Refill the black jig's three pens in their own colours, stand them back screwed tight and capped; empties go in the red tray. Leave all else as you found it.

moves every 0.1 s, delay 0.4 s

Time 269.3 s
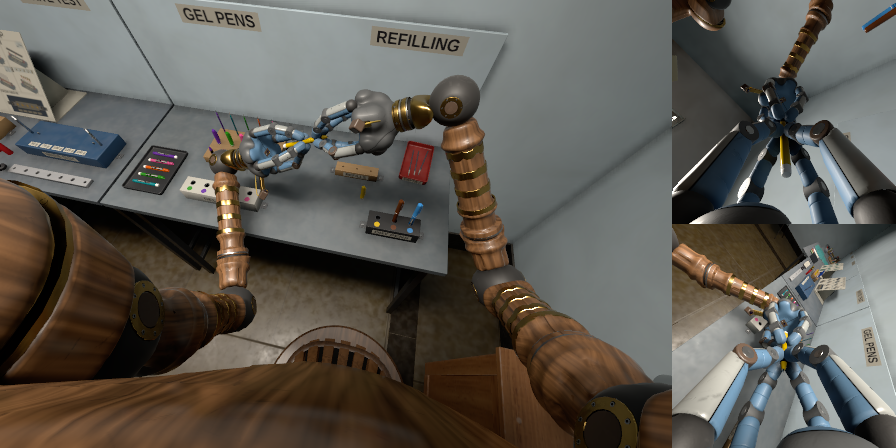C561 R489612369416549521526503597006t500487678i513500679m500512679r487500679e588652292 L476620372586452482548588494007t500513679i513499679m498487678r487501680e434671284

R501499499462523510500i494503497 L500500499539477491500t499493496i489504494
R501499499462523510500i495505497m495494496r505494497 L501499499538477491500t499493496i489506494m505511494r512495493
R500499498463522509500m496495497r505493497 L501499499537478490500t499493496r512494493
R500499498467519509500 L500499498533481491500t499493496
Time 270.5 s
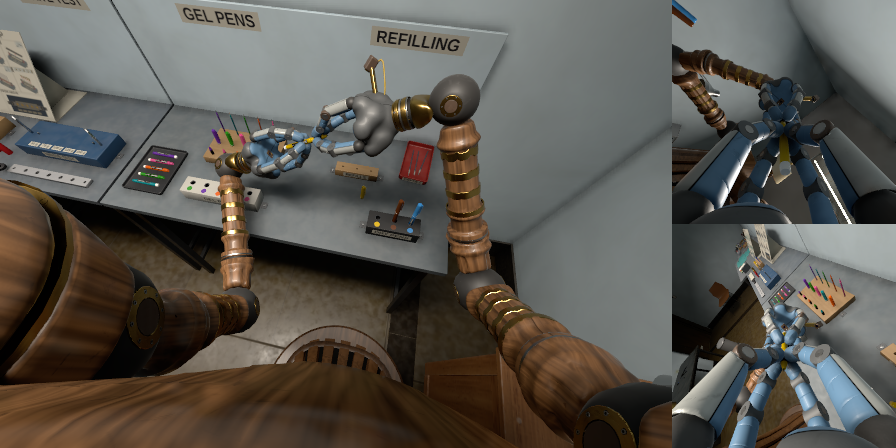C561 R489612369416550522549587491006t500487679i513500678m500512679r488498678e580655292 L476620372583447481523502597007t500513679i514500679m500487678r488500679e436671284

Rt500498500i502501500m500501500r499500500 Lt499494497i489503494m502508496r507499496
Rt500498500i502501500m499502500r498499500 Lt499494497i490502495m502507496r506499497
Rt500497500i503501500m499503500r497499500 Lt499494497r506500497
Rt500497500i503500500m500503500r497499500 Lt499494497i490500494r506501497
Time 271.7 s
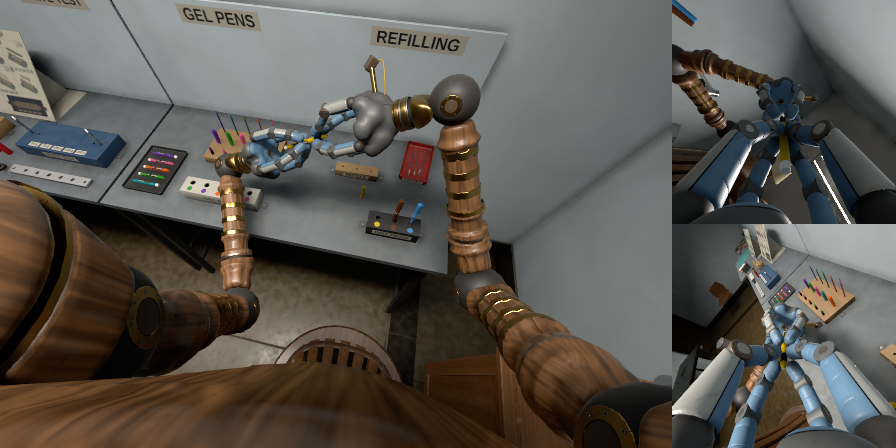C561 R489612369416549522549587494017t500482679i518500679m500519679r482499678e580655291 L476620372583447481524504597007t500513679i514502679m501487678r488498679e436671283

R501499498538477491500r500500501 L501498498462523510500t499491495i486499492m501510494r510502494
R501499499538478490500 L500499499462522510500
R501499499539478490500e511495502 L500499499462522510500r509503495
R500499499539477490500 L500499499462523510500m501510495
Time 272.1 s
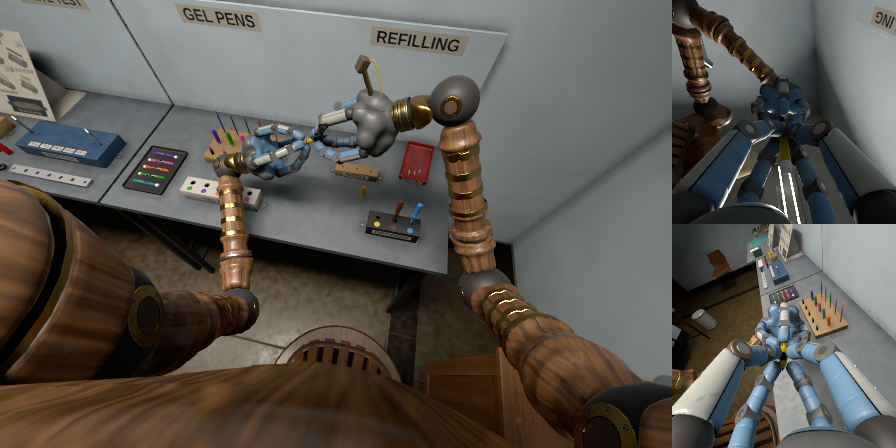C561 R489612369416549522554571546018t500482679i518500679m500519679r482500678e583654292 L476620372584449483545550574007t500513679i514501679m500487678r488499679e436672283

R501500499538477490500 L501499499462523510500
R500500498538477490500 L501499499462523510500
R501499498539478490500 L500499499462523510500
R501499498536479491500 L500499499464521509500
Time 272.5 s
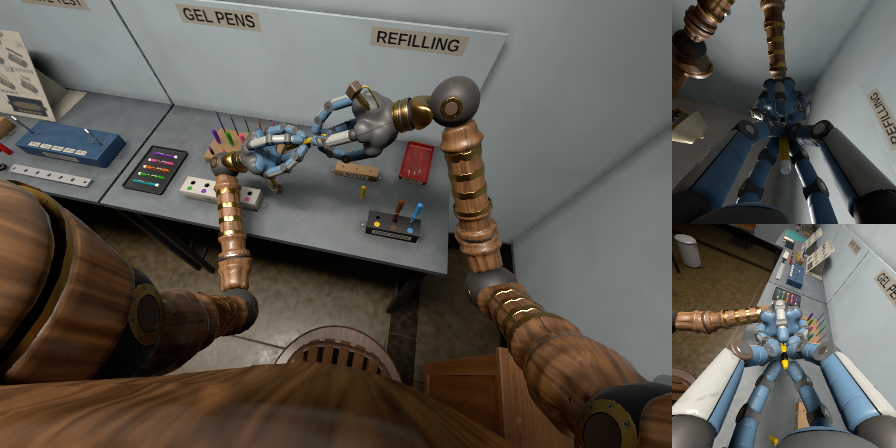C561 R489612369416549522536521591018t500482679i518500679m500519679r481500679e587652292 L476620372586452482551585515007t500513679i514501679m500487678r488500679e435671284

R501499499531482492500m500499500r501500500e510494502 L500499499469518508500e494498505
R501499499521488495500t500504500i495500500m500495500r506500500 L501499499480512506500
R500499499509495498500 L500499499492505502500
R500499498t500505500i495500500m500494500r506500499
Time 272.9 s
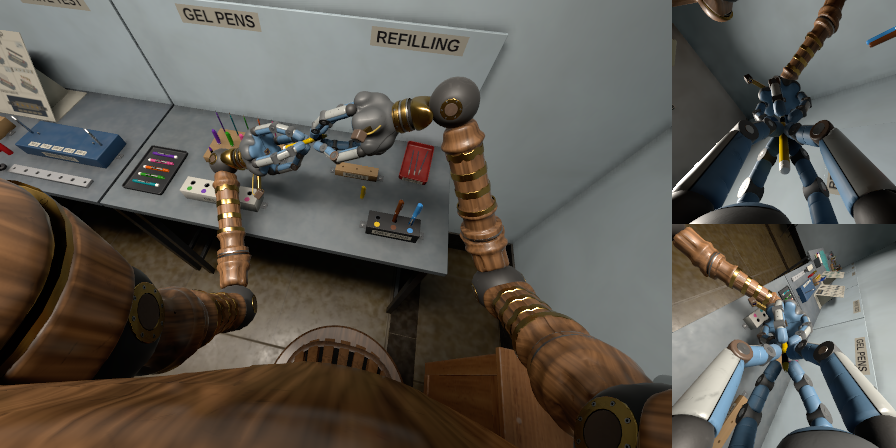C561 R489612369416549522502462593018t500482679i518500679m500519679r481500679e590651292 L476620372586454480532581451007t500513679i514501679m500487678r488500679e434671285

Rt500505500i494500499m500494499r507500499 L501499499500500500500t500493496i488499493m502508495r507503496
Rt500505500i499500499m500499499r501500499 Li490499494m502506496r506503497
Rt500501499i496500498m500495498r505500498 Lt500494497
Rt500504496i491500495m500490494r509500494
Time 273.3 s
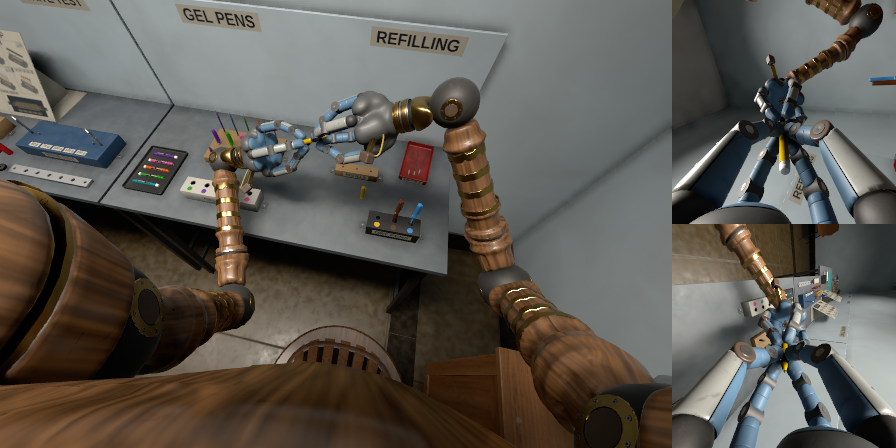C561 R489612369416549522491445583009t500486679i514500680m500514680r486500680e592651292 L476620372586454479522571433007t500513679i514501679m500487678r488500679e433671286

Rm500490495
R501500499492504502500i492500496 L500499498508496498500
R501499499481511505500t500504498m500493496r508501496 L500499498519489495500
R500499499472517507500 L500499499528483493500
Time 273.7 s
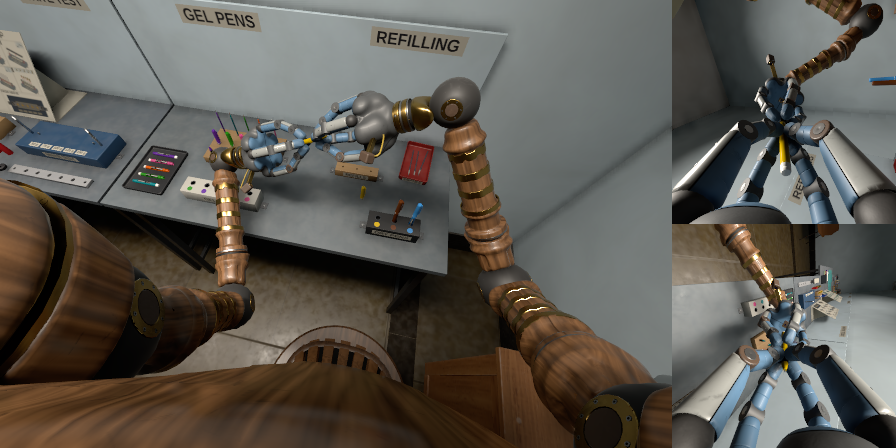C561 R489612369416549522491446583007t500487679i513500679m500514680r487500680e592651292 L476620372586454479522571433007t500513679i514500679m500486678r488500679e433671286

R500499498465520509500 L500499499535479491500t500492496i488500494m502508496r508502496
R500499498462522510500 L500500498538478490500t500491495i487501493m502510495r510501495
R501499499462523510500i493503496m497493497r507497497e493503499 L501500498538478490500i487503493r511498494
R501499499462523510500 L501500499538478490500i488505494
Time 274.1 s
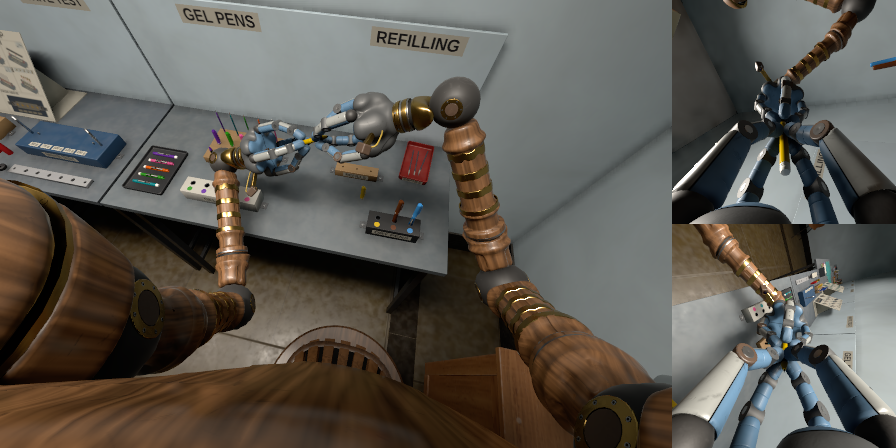C561 R489612369416549522512476596006t500487678i513498679m501513679r488501679e590651292 L476620372587454481538586465007t500513679i513499678m500487678r487502679e434671285

R501500499462522511500i493506497m494494497r507494496 L501499499539477490500r512496494
R500500498462522511500 L500499499539477490500i488505493
R500499498462523510500i494507497r507493496 L501499498539478490500
R500499499462523510500e494501501 L501499498539478490500i489508494m505510495r511493494
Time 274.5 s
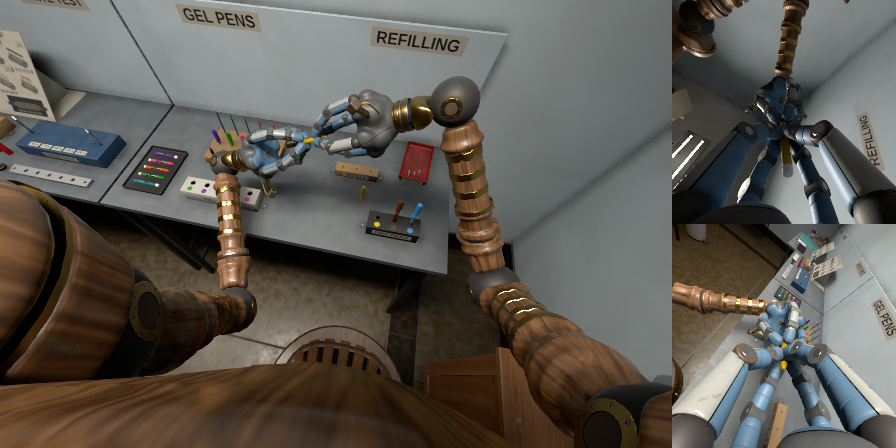C561 R489612369416549522540529587006t500487678i512497679m503512679r488503679e586653292 L476620372585451482552582524007t500513679i512498678m499487678r487503680e435671284

R500499499462522510500 L501500499538478490500i490509494r511492493
R500499499466520509500 L501499499534480491500
R500500498472517507500 L501499499528483492500m504510494r511492493
R501500498484510504500 L501499498516490496500
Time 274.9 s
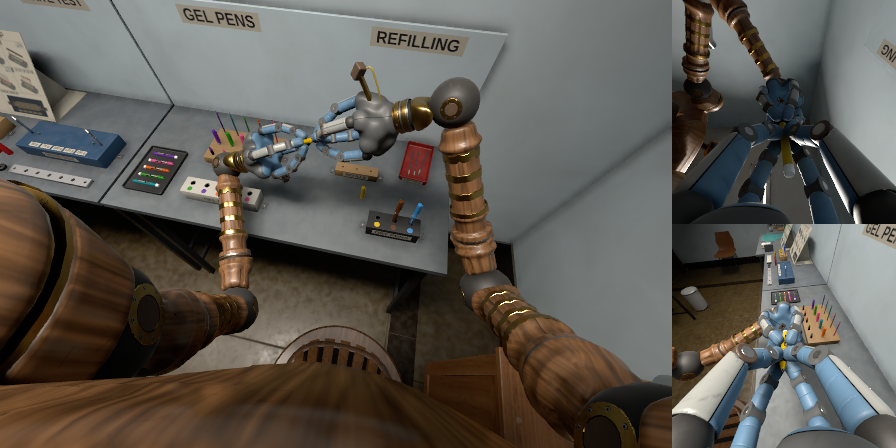C561 R489612369416549523554579530006t500486679i513501679m500512679r488501679e582654291 L476620372584449481541535584006t500512679i512497678m498487678r487504680e436671284

Ri491501495m499495498r506498497 L501499498505497499500r511492494
Ri492501496m500496498r505499498 Lt500493496i490507494m502509495r509493495
R500499499t500504498i493501496m500497498r504499498 Lt500494496i492506495m502508496
Ri493501496m500496498r505499497 Lt500493496i490506495
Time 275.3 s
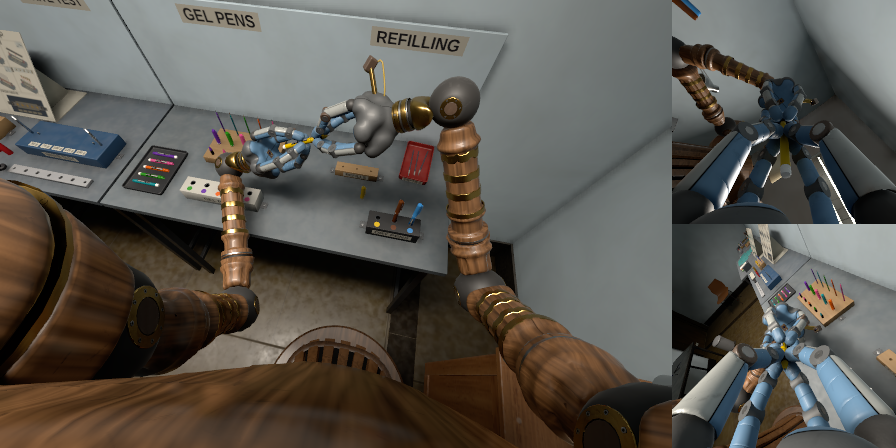C561 R489613369416549523549587491006t500487679i514501680m499512679r489499679e580655291 L476620372583448481524501597007t500512679i513498679m500486678r487502679e436671284

Ri492501496m499495498r506499497 Lt500492496i489506494m501510495r511495494
Rm499494497 Lm501511494
R500499499t500504498 Li488506493r511495494
Lt500492495m500511494
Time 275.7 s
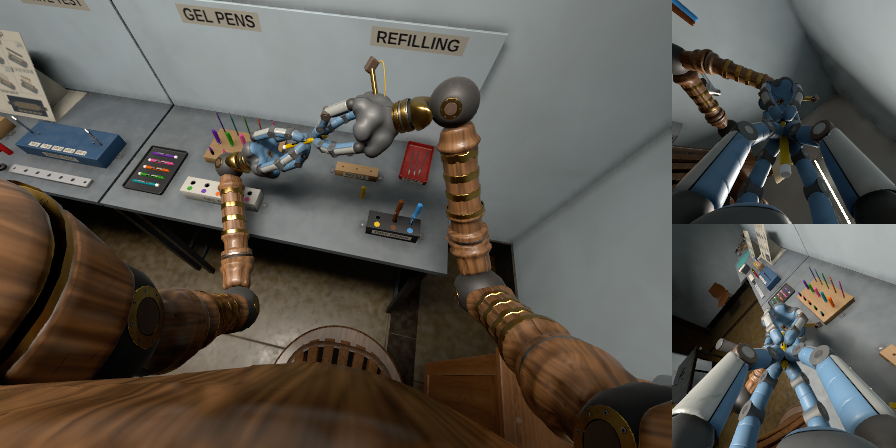C561 R489612369416549523549587491006t500487678i514501679m500513679r488499679e580655291 L476620372583448480524501597007t500513678i513499679m501486678r487500679e436671284

Ri491500495
hold
hold
Rt500502499i496501498m500498499r503499499 Lt500494497i492505496m500507496r508496496
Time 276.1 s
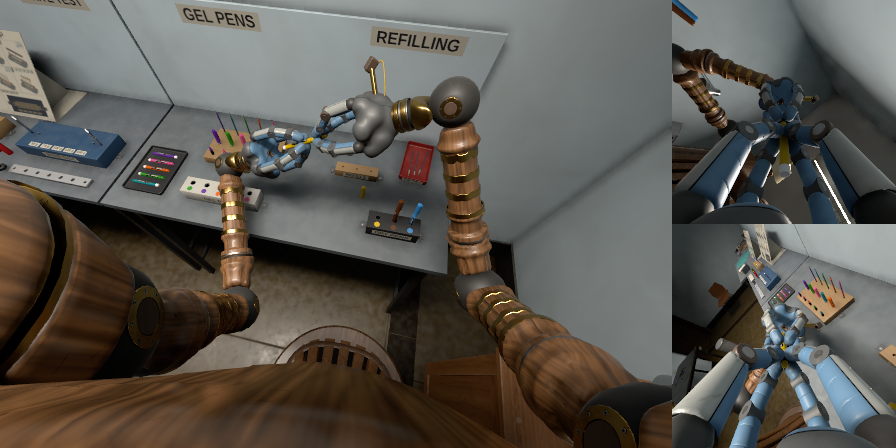C561 R489612369416550523549587492006t500487678i514500679m500512679r489500679e580655291 L476620372583448480524502597007t500512679i513499679m501486678r487500679e436671284

Rt500501500i500501500m500500501r501500500
Rt500499500i501500500m500501500r499500500
Rt500498500i501500500m500501500r498500500 Lt500493496i491504495m500509495r510496495
Rt500497499i502500499m500502499r497499499 Lt500494497i492503496m499508496r508497496
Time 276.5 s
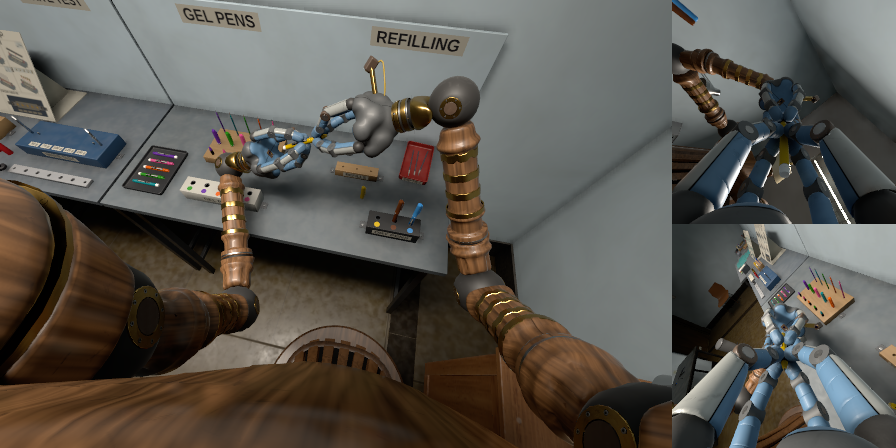C561 R489612369416549523549587492006t500487679i514500680m500513679r488500679e580655291 L476620372583447480524502597007t500513679i513500679m500486678r487500679e436671284

Rt500497499i503501499m500503499r497499499 Lr508499496
Rt500497500i504501500m500504500r496500500 Li492500495m497508496r508500496
Ri503500500m500504500r495500500 Li491500495r508501496
R501499499506496499500i501500500 L501499499494504501500
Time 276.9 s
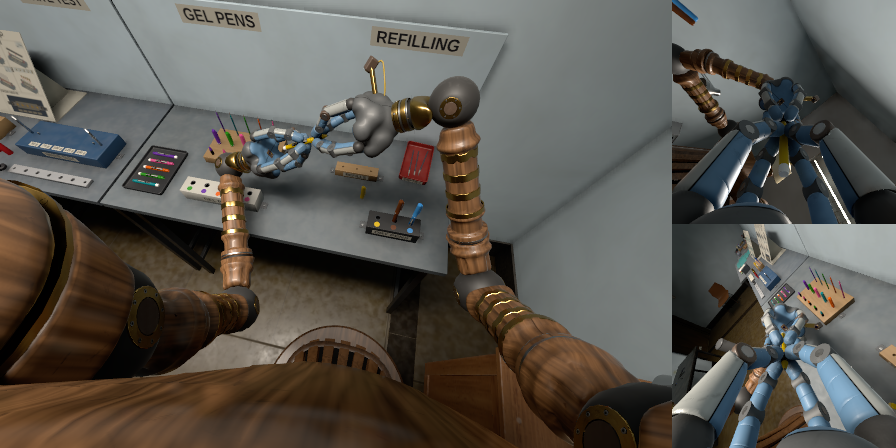C561 R489612369416549523549587492010t500484679i516500680m500514679r486500679e580655291 L476620372583448480524501597007t500513679i513502679m502486678r487497679e436671284

R501499499517489496500 L501499499482510504500
R500499499527483493500 L501499498472516507500i491499495r509501495
R500500498534480491500e510496502 L500499498465520508500t500493496i490499495m497509495r510501495
R501500499537478491500 L500499498462522508500t500492495i489499494m497511494r511501493
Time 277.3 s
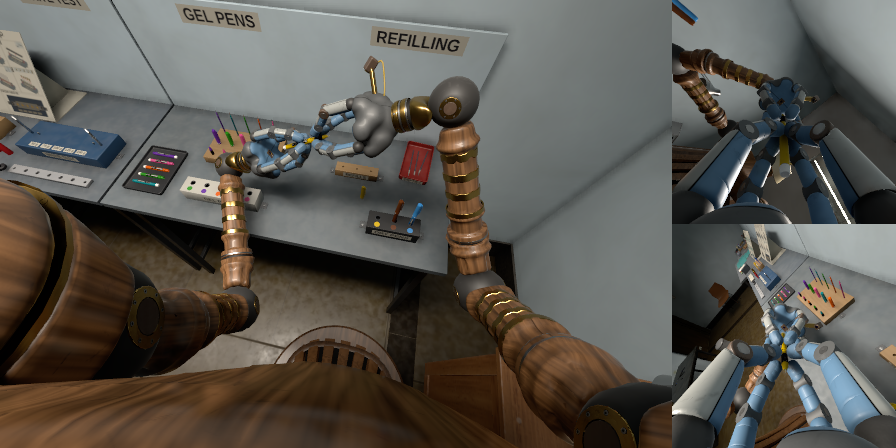C561 R489612369416549523550587496017t500482678i519500679m500518679r482500679e580655291 L476620372583447480526505596007t500513679i513502679m501486678r487498679e436671284

R501499499538477491500 L501499498462523509500r512501493
R501499499538477490500 L501499499462523509500
R500499499538477490500e512493504 L500499499461523509500t500492496i489500494
R500499499538477491500e517491505 L500499498461523509500
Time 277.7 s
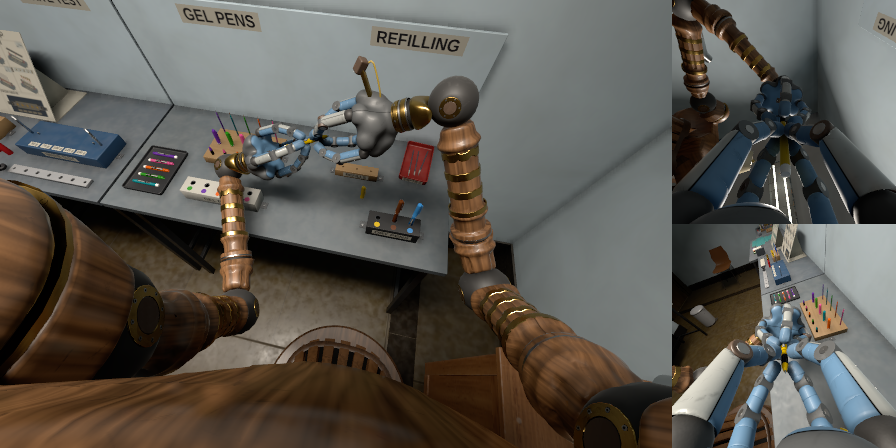C561 R489613369416549522552563558018t500482679i519500679m500519679r481500679e583654292 L476620372584448483550559564007t500512678i513501679m500486678r487499679e436672282

R501499499537477491500 L500499498461523509500
R502499500537477491500 L500499499461522509500
R501499499537477491500 L500498499462522509500
R500499499534479492500 L500499498466520507500
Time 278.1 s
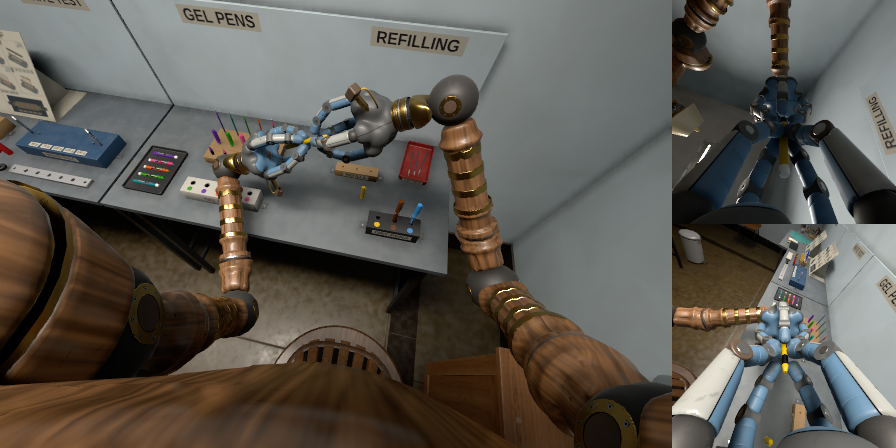C561 R489613369415549521529510595018t500482679i519500679m500519679r481500679e589651293 L476620372585450484551586500007t500512679i513500679m500486678r487499679e436672282

R500499499529483494500t500502500i497500500m500498500r502500500e509495502 L501499498471517506500
R501499499517490497500t500504500i495500500m500495500r504500500 L501499499483511504500
R501499498506496499500t500505500i494500500r505500500
Rt500505500i494500500m500495500r505500500 L500499499499500500500t500493496i491499495m498510495r510501495
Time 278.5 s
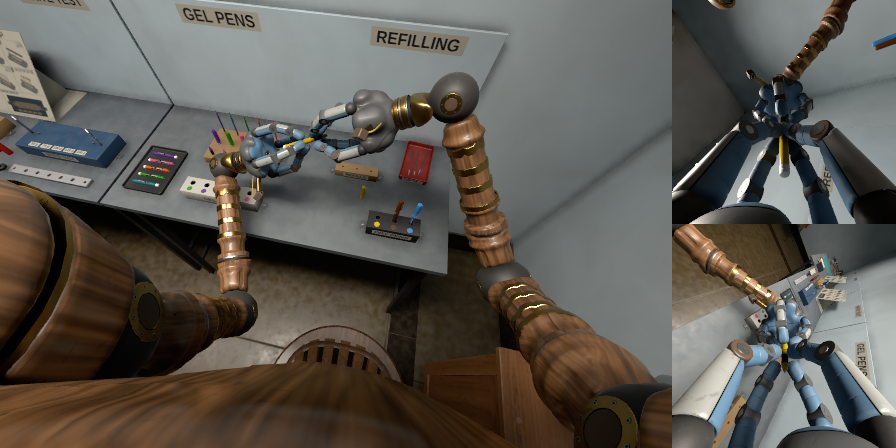C561 R489612369415550519499462593018t500482679i519500679m500519679r481500679e592649294 L476620372586451485534577446007t500512679i513500679m500486678r487499679e435672282

Rt500505500i494500499m500495500r505500500 Lt500494497i492499496m498508496r508501496
Rt500499500i496500499m500499499r505500500
Rt500502498i495500497m500495497r504500497
Rt500505497i492500495m500492495r507501495
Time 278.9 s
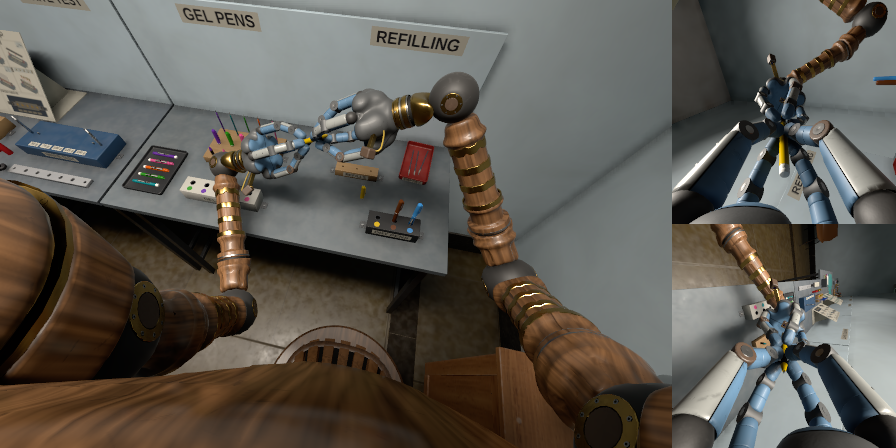C561 R489612369415549519489448585008t500487679i513500680m500514680r485500679e594648294 L476620372586452484525568431007t500513679i513500679m500486679r487499679e435672282

R500500499499501500500 L501499499502500500500
R500500499489507502500 L501499499511494498500
R501499499478513505500 L500499498522487495500
R501499498469518507500 L500499498531482493500m498510495r510501495
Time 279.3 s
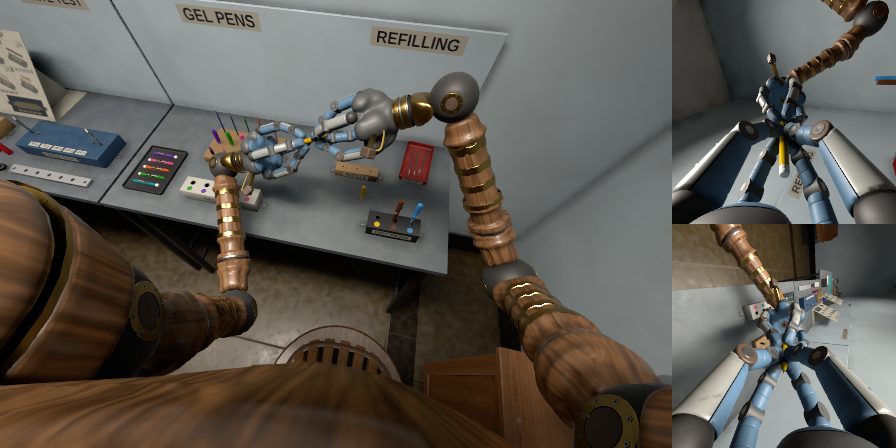C561 R489612369415549519489449585006t500488679i512500679m500513679r486499679e594648294 L476620372586452484525568431007t500513679i513500679m500486679r487500679e435672282

R500500498464521508500r506499497 L501499499537479492500t500493496i490501495m499511494r511499494
R500499499462522509500 L501500499539478491500t500492495i489502494m501512493r513497493
R500499499461523509500e494503499 L500500499539477491500
R500500499461523509500i494504497m495494497r507496496 L501500499539477491500t500493496i490504495m504512494r513495493
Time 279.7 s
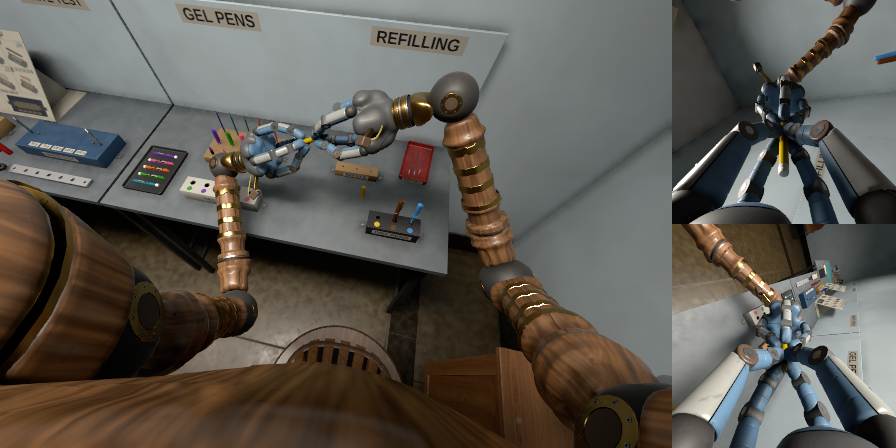C561 R489612369415550519508477597006t500488679i512499679m501513679r487501679e592649294 L476620372586451484540583460007t500512679i513498679m498486679r487502680e435672282

R501499498462523509500 L501499499539477491500
R501499498462523509500i496506498m493495497r507493496 L500499499538477491500
R500499498461522509500 L500499499538477492500i490505494m505512493r513494493
R500499499461522509500 L501499499539477492500
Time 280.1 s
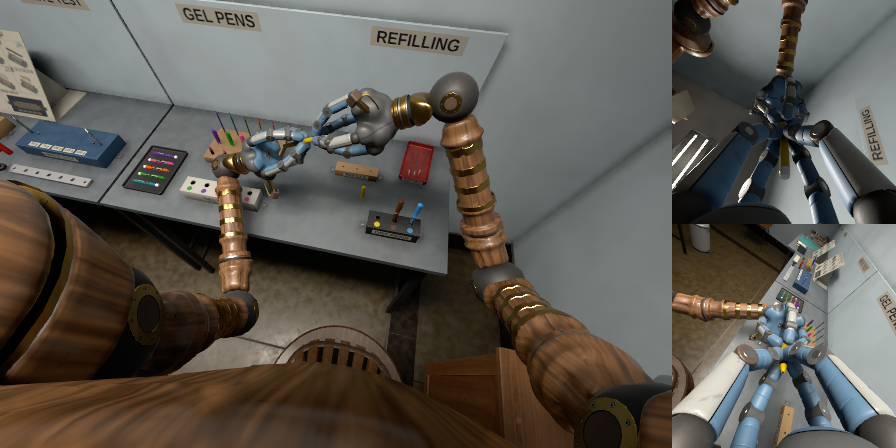C561 R489612369415549519540536584005t500488679i511497678m503512678r486503679e588651293 L476620372584449484554580528006t500512678i512498678m496486678r486503680e436672282

R500499499463522508500e495501500 L501499499537478492500e497498505
R501500499468520507500 L501499499533481493500i490506494m506512493r513493493
R501500498476515506500 L501499499525486494500
R500499498487507503500t500506496i495501497m498496498r507498496 L501499499513493497500
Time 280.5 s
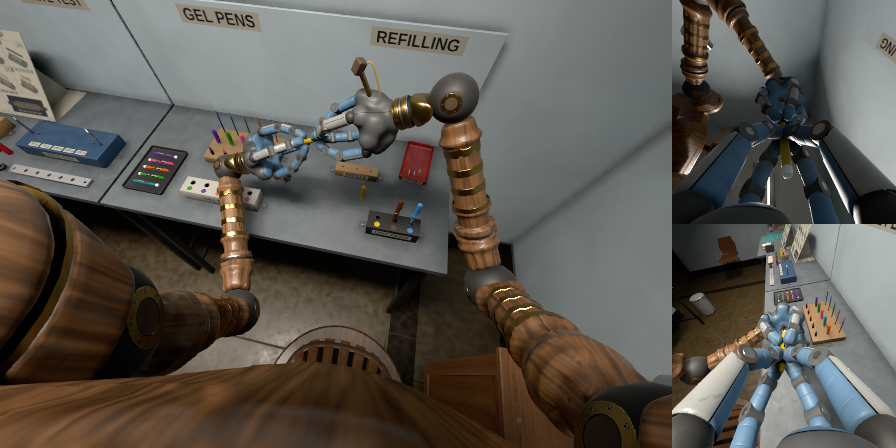C561 R489612369415549519553579532006t500487679i511500679m500512678r486500679e584653293 L476620372583448482542539582006t500512678i512498679m497486679r487502680e436672283

Lt500495497i491506495m506508495r507495496
Lt500494497i490507495m506509495r508495496
Li489506494r509495495
Lt500496498i493503496m503506497r505497497
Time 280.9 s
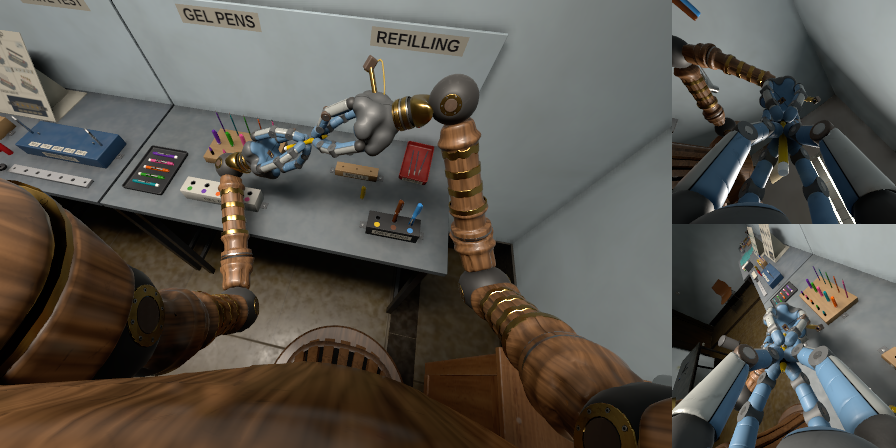C561 R489613369415549519548587489006t500487679i512500679m500513678r487499678e582654292 L476620372583448481524502597006t500512678i514498679m498487678r488500679e436671284

Lt500499499i499500499m500501499r501500499
Lt500501500i501499500m500499500r499500500
Lt500501500i501500500m500499500r499500500
Lt500502500i502501500m501498500r498500500
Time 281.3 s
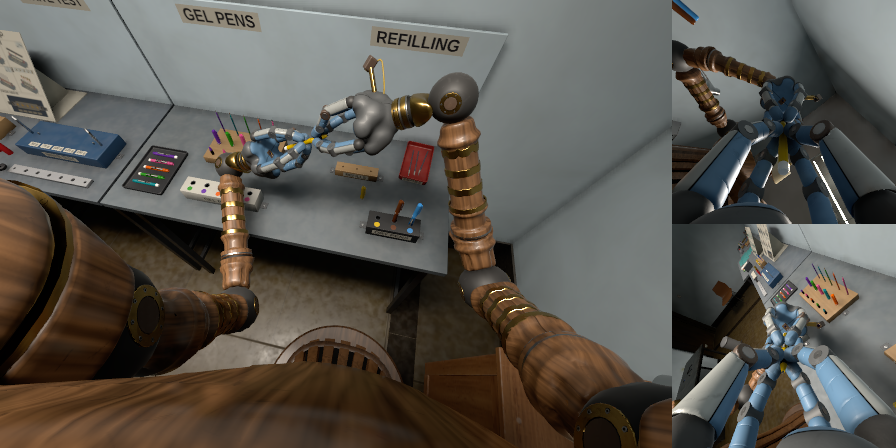C561 R489613369415549519548587489006t500487678i513500679m500513678r487500678e582653293 L476620372583448481524503597007t500513679i515499679m499487678r488500679e436671284

Rt500503498i496499498m500497499r504500498 Lt500503500i502501500m501498500r498500500
Lt500506500i505501500m501494500r492500500
Li504501499m501494500r493500500
Rm501496498 Lm501497501r495500500
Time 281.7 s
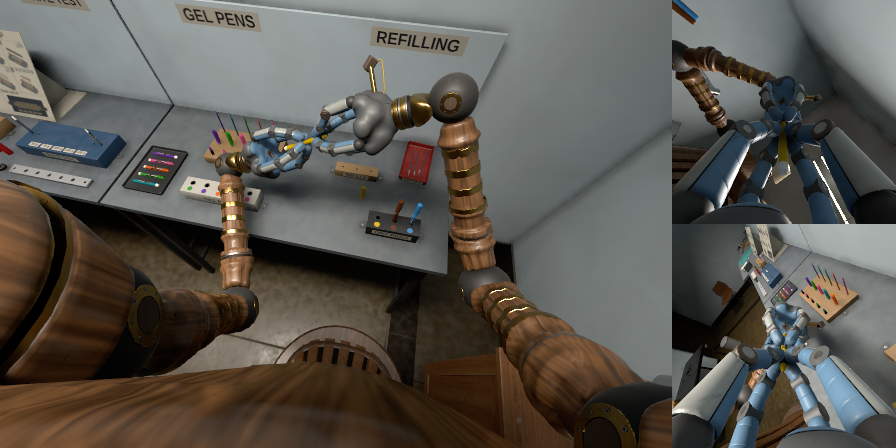C561 R489613369415549519548587489006t500488678i512502679m498513678r487498678e582653293 L476620372583448481524503597011t500515679i517498680m498485679r486500679e436671284

Li501501500
R503498498 Lm501500500
R510494497
R520488494i496498498r504501498
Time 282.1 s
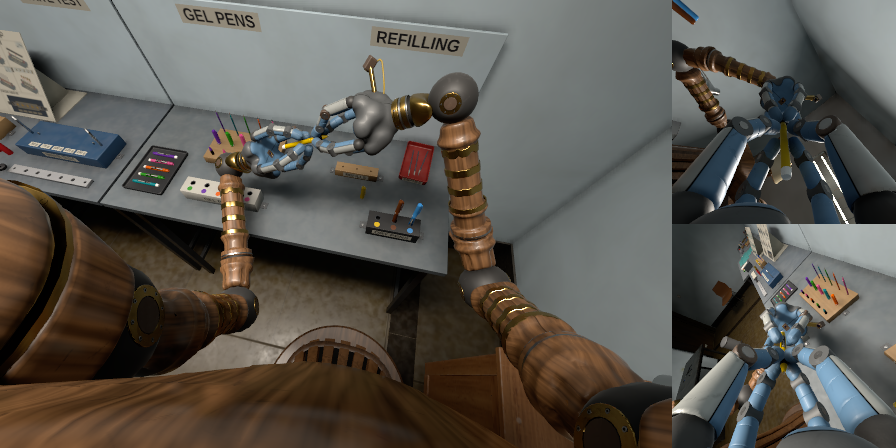C561 R489613369415549519548587489006t500487678i512501679m499513679r486499678e582653293 L476620372583448481524503597022t500520679i521499679m499479679r480500679e436671284

R533480491
R542476489501499498500e524489506
R546480487503497491500t500505498i495499498r505500497
R542490487505493484500m501495497r506500497
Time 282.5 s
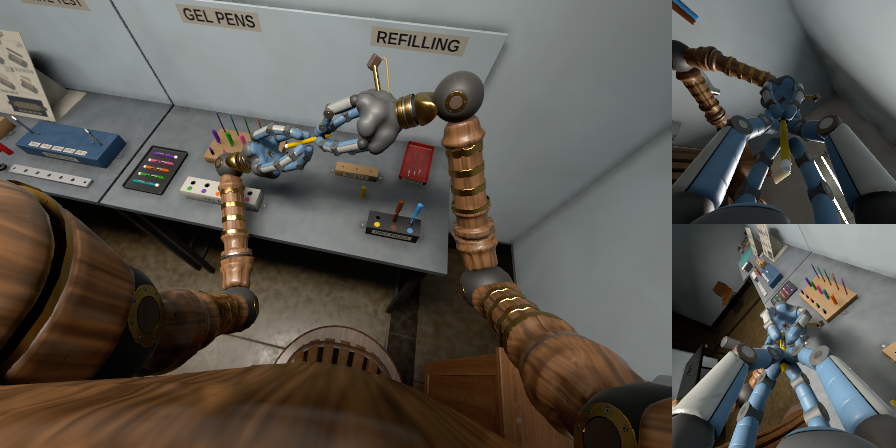C561 R493610368415549519548587489006t500487678i512501679m499513679r486499678e584653292 L476620372583448481524503597022t500521679i521500679m500479679r479500679e436671284

R529504489507489477500i494499497m501494497e537465521 L500499498502498502500
R517515492507487472500e547454523 L499499498
R514519492506486471500e538454524 L499499499501499501500
R514519492505485472500e521461524
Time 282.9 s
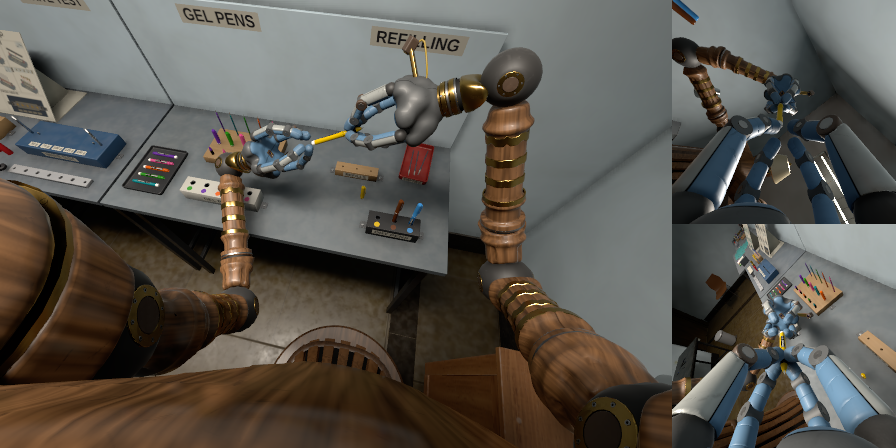C561 R512603363421559518559581496006t500487678i512500679m500513679r487499678e595646297 L476620372583448481524503597022t500521679i521500679m500479679r479500679e435671284

R513519493504483473500e510465524
R512519492502482473500e508461524
R512520492500482473500e516450523
R513524493499482474500e520444521
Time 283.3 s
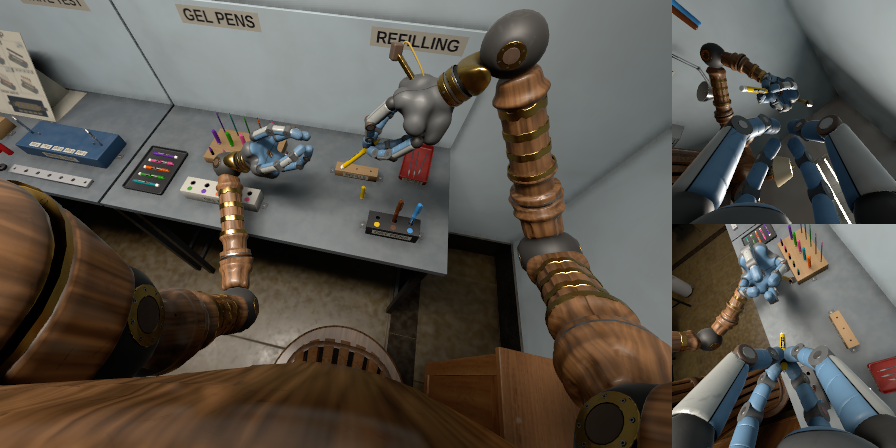C561 R520612360449585512585549518006t500487679i512500679m500513679r487499678e610628306 L476620372584450481522501597022t500521679i521500679m500479679r479500679e435671284

R512537493498484478500e520449514 L500499498
R509548494497488484500e518458507
R505551497498494492500e518466501
R502547498e516475497
